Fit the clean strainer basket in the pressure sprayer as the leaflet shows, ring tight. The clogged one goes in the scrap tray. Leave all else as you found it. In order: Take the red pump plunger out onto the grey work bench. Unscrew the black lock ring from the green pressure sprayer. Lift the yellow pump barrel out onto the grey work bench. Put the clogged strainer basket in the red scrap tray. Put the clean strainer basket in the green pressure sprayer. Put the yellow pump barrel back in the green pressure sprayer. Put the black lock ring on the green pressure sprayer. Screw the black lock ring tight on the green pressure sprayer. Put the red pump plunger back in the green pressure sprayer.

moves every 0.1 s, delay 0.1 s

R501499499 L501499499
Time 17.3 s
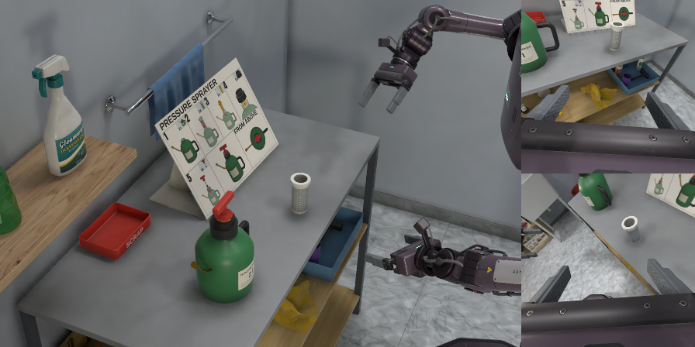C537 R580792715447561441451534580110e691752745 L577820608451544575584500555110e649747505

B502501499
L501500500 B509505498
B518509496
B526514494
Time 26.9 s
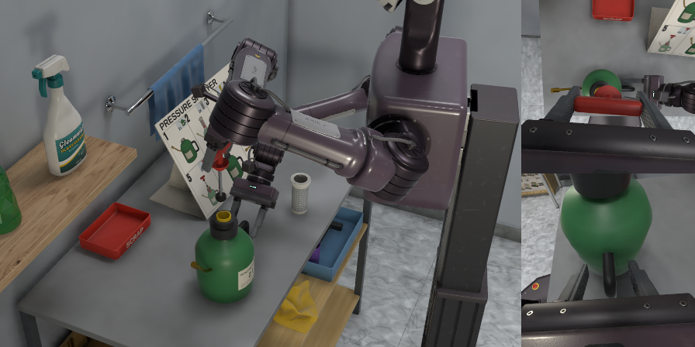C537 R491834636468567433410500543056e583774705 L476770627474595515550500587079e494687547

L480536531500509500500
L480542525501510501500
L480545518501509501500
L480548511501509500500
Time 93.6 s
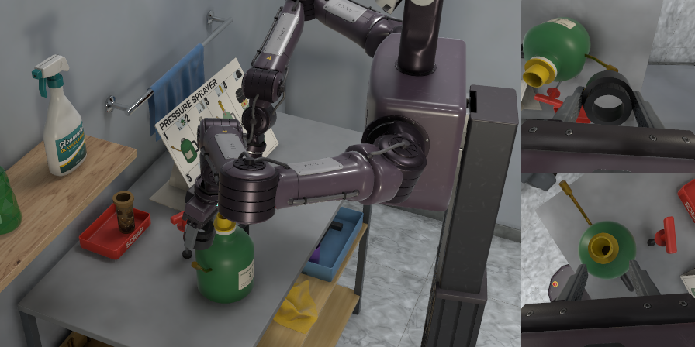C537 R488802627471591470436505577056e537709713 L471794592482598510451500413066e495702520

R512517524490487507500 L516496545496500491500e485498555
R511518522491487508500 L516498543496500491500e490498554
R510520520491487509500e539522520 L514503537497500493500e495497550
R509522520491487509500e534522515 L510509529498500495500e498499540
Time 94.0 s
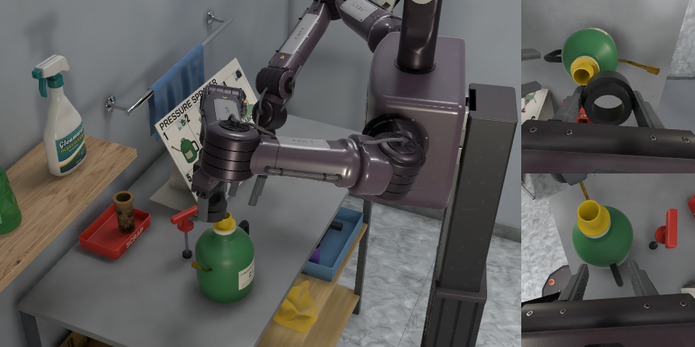C537 R493810638469582452422507562056e556718726 L477793612496600502451500413066e490700543

R508524519492488509500 L506514517499500496500e499504527
R506525515492490509500 L503516506499500498500
R502523505493492508500e505518500 L501510500500500499500
R499522496495494507500e495520496
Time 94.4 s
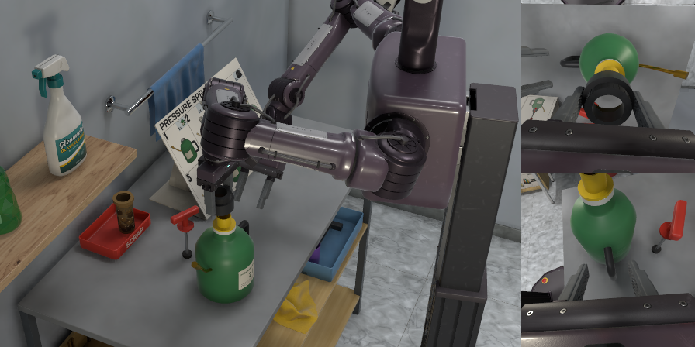C537 R496821646468571437412503547056e564726728 L480799619500600500451500413066e490702551

R494523485e482519491
R491522478499499501500
R491519479
R494514484
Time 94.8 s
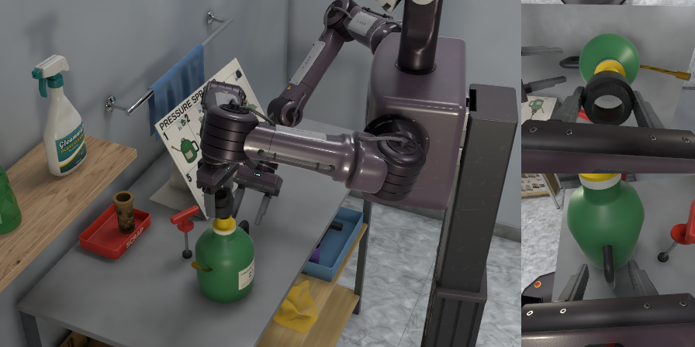C537 R493831639468567432410500543056e555734723 L479799619501600500451501413066e490702550

R497507490
hold
hold
hold
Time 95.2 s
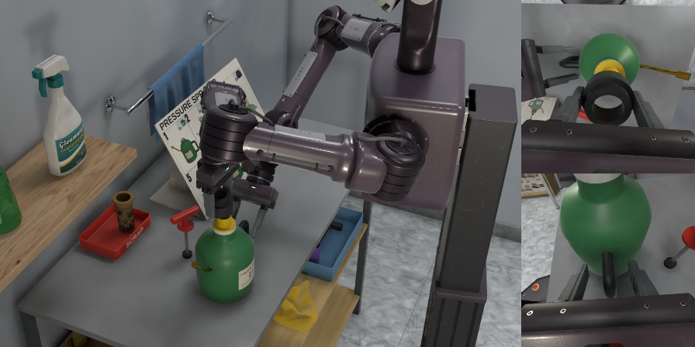C537 R491834636468566432410500543056e553735722 L479799619501600500451500413066e490702551

hold
hold
L500500497
R500499498 L500500496
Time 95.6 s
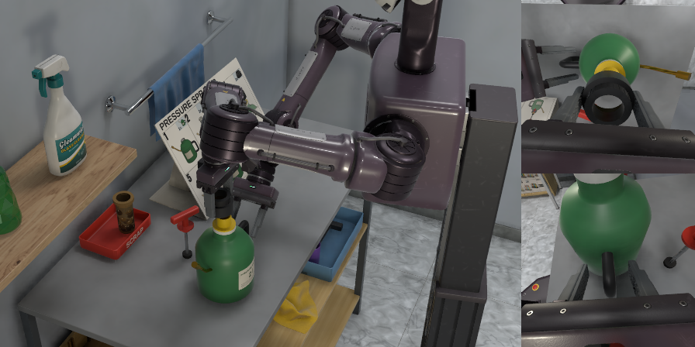C537 R491834636468567433410500543056e553735722 L479799619501600500451500413066e490702550

hold
hold
hold
L505503497
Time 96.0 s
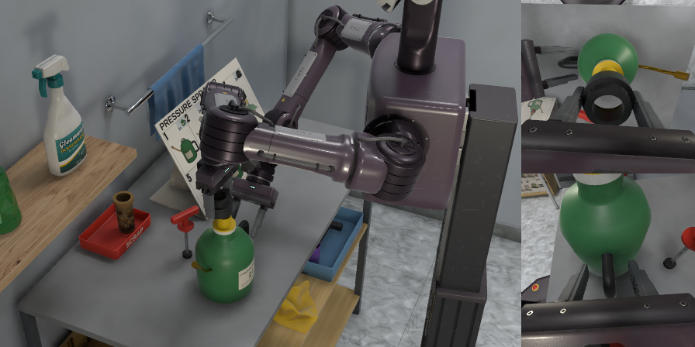C537 R491834636468567433410500543056e553735722 L479799618501600500451501413066e490702550

L508507496
L507511496
L505513497
L503512498500502500500
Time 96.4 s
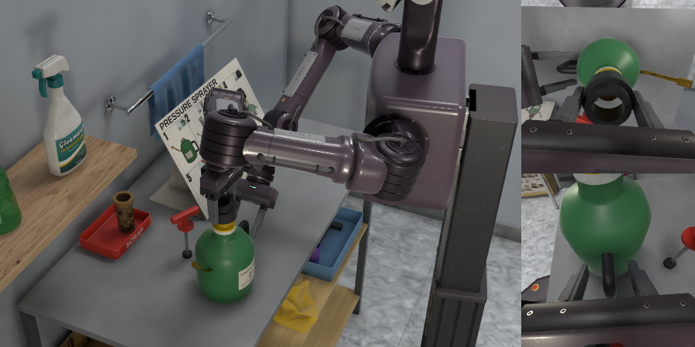C537 R491834636468567433410500543056e553735722 L482804617501600500451500413066e489705549

L502511498500504500500
L501508499500506501500
L501506499500508501500
L501504498500510500500
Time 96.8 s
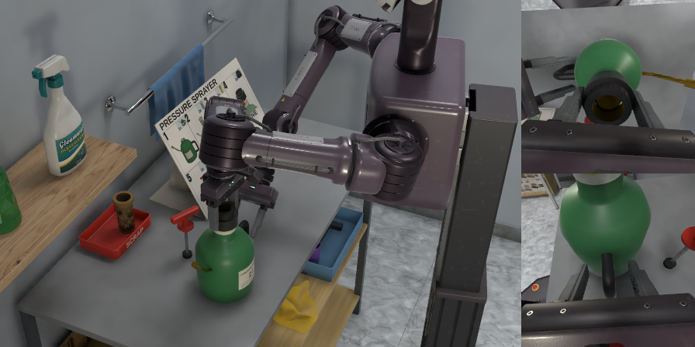C537 R491834636468567433410500543056e553735722 L482808617500600500444500417066e489707551

L501503498500511500500
L500503499500513500500e501496506
L500504499500514500500
L501504499501512500500
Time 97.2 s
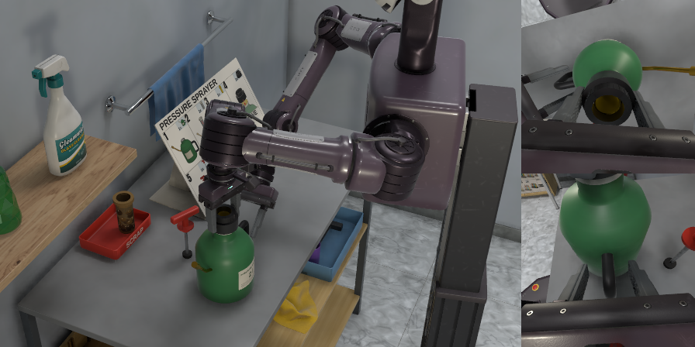C537 R491834636468567433410500543056e553735722 L482810617500600499428500430066e489706552

L502505499501508500500
L501504499500506500500
L501502499500505500500
L501501498
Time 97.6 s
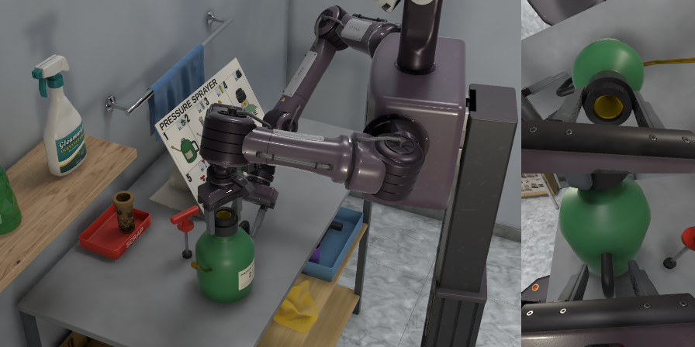C537 R491834636468567433410500543056e553735722 L482812617500600500422500438066e489706552

hold
hold
R501500499501500500460
R501500499501500500460
R501499499500500500460
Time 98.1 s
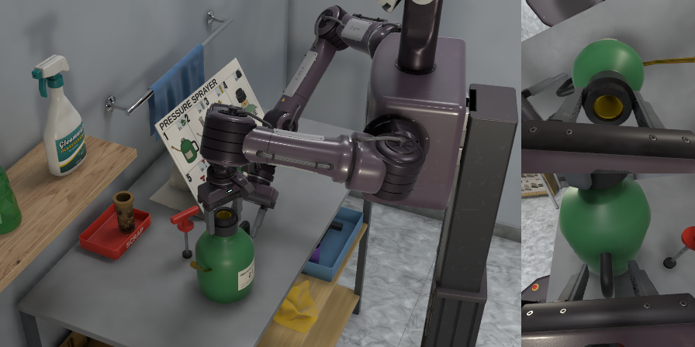C537 R491835636468567433410500543056e553735721 L482812617500600500421500438066e489706552

hold
R500499499500500500460
R500499499500500500466
hold
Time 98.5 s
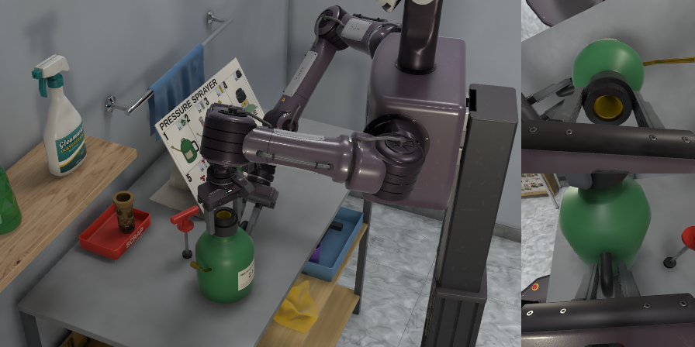C537 R491834636468567433410500543016e553735722 L482812617500600500421500438066e489706552

hold
hold
hold
L501501498500503500500
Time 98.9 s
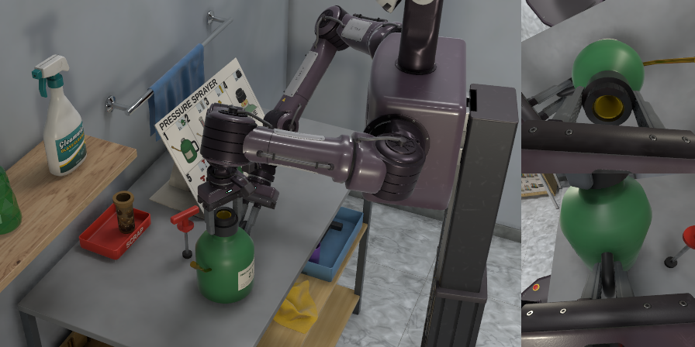C537 R491834636468567433410501543016e553736722 L482812617500600500421500438066e489706553

L501501498500515500500
L501501499500529500500
L501501499500540500500e503488509
L501501499500548500500
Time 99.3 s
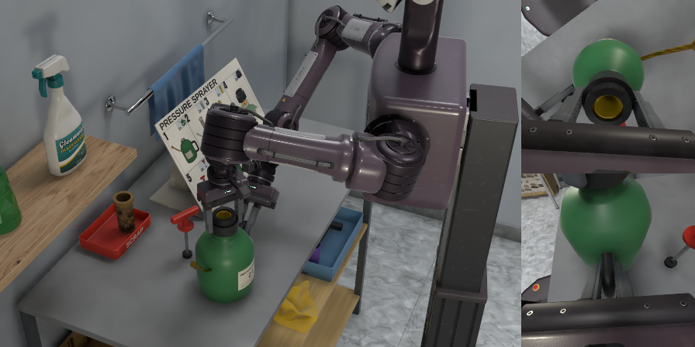C537 R491834636468567433410501544016e553735722 L482812617500600500407500464066e490703555

L501501499500551500500
L501501499500551500500e505486511
L501501499500551500500e504489509
L501501499500551500500e502496505
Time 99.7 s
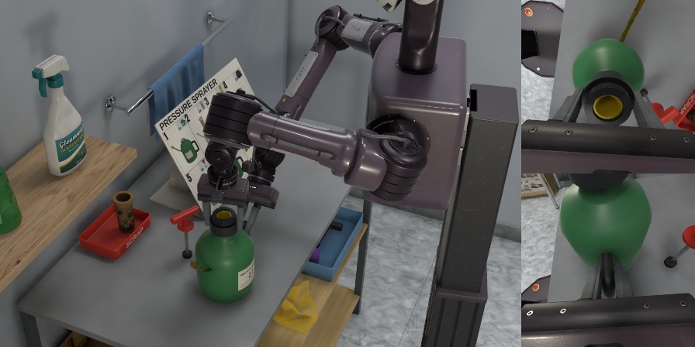C537 R491834636468567433410501544016e553735721 L482812617500600500408500539066e492697558

L501501499500551499500e500501502
L501501499500551499500e500501502
L501501499500551500500e500500501
L501501499500551500500e499503500
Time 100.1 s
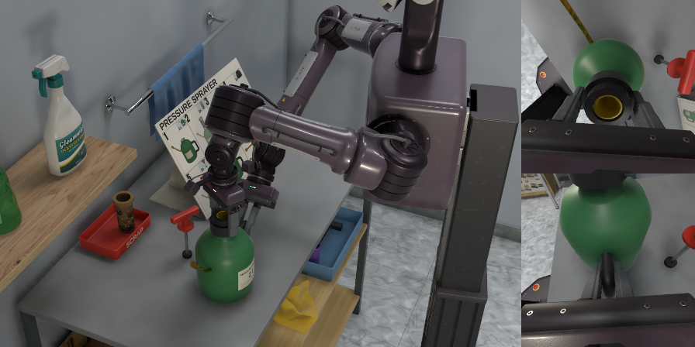C537 R491834636468567433410500543016e553735721 L482812617500600500462500592066e492697558

L501501499500551499500
L501501499500551499500e500501502
L501501499500551500500e498506498
L501501499500551499500e499504501
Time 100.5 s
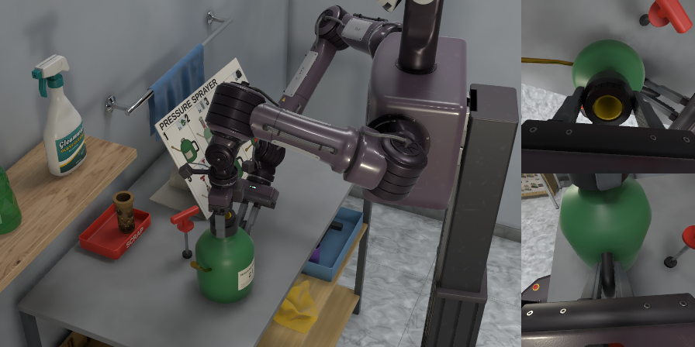C537 R491834636468567433410500543016e553735721 L482812617500600500538500593066e492697558

L501501499500551499500e500501502
L502501499500551500500e500501502
L501501499500550500500e500501501
L501501499500551500500e499504500
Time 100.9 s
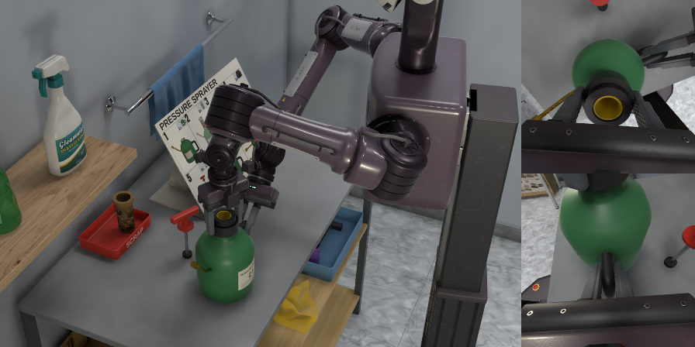C537 R491834636468567433410500543016e553735722 L482813617500600500592500540066e492696558

L501500499500551500500e499504501
L501500499500551500500e500501502
L501500499500551500500e500502502
L502500499500551500500e500501502
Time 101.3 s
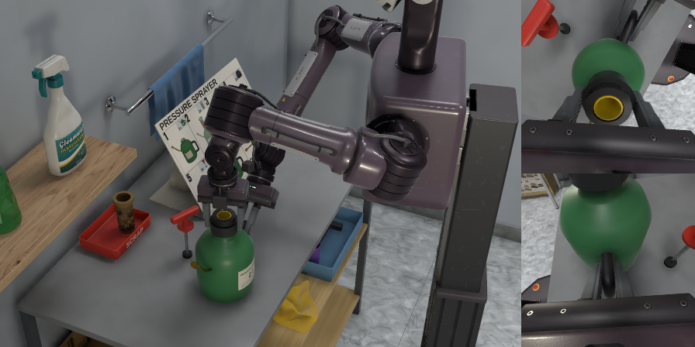C537 R491834636468567433410500543016e553735722 L482813617500600500593500464066e492697558

L501500498500551500500e500501502
L501500498500550500500
L501500498500547500500
L501500498500542500516
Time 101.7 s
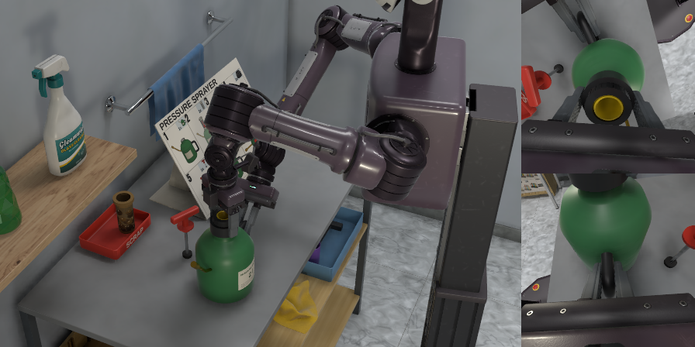C537 R491834636468567433410500543016e553735722 L482813617500600500543500410066e493694560

L501500498500525500500
L501500498500509500500
hold
hold
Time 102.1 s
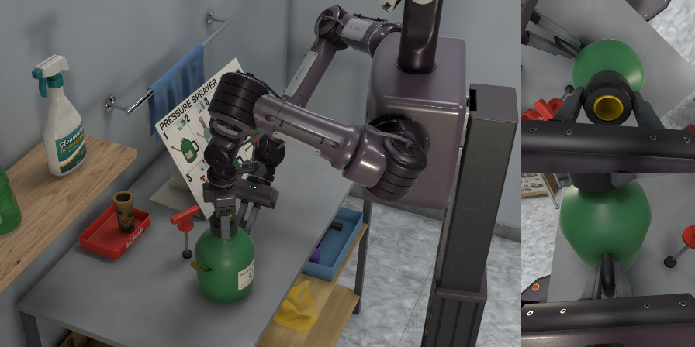C537 R491834636468567433410500543016e553735722 L482813617500600500513500401068e494693561

hold
L501500499500496500500
L501500499500477500500
L501499499500456500500
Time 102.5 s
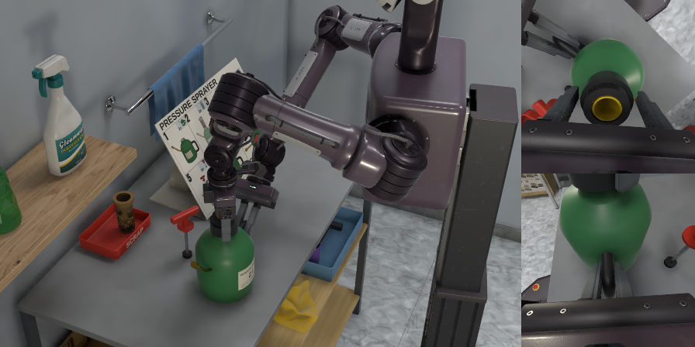C537 R491834636468567433410500543016e553735722 L482813617500600500520500402082e493694560

L500499499500447500500
L500499499500446500500
L501500498500446500500
L501500499500446500500
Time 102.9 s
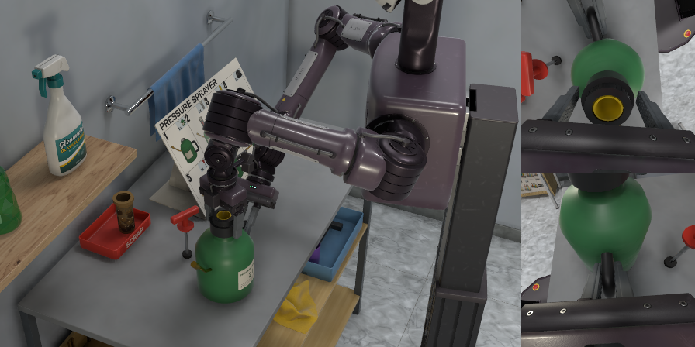C537 R491834636468567433410500543016e553735722 L482813617501600500584500446082e490701555

L501500499500446500500
L501499499500447500500
L501499499499447500500
L500500499499446501500
